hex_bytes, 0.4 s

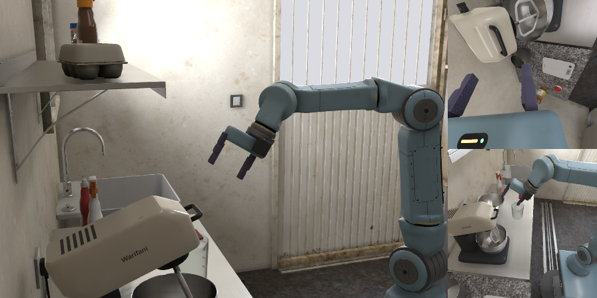R 34 316 1132, -49 85 -18, 79 53 31, 72. Camera 778, 0 22 97, 100 1 0

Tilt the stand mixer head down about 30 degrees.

done
